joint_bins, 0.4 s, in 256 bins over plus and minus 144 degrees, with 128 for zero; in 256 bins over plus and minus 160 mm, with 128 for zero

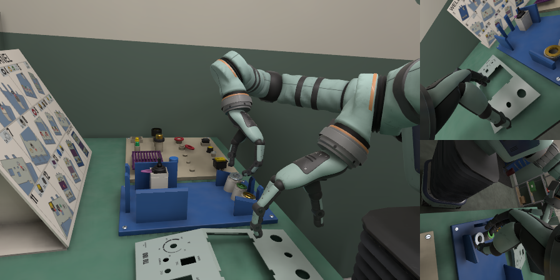R joints 86 69 -51 109 143 -94 -45, 501 -146 54, 26 3 -96, -60 79 -14, 31, tips 12 18 105, 20 61 105, 5 61 105. L joints 129 59 -95 132 99 -97 141, 483 82 59, 0 0 -100, -99 -11 0, 81, tips 13 9 103, 18 -88 104, 3 -89 105. Torso joints 100. Base. Camera 661 447 294, -15 -94 -29, -99 13 7

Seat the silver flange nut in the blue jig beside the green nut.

128 128 128 128 128 128 128 57 128 133 128 128 124 128 128 124 128 128 128 128 128 128 128 128 255 128 128 128 128 128 128 128 128 128 128 128 128 128
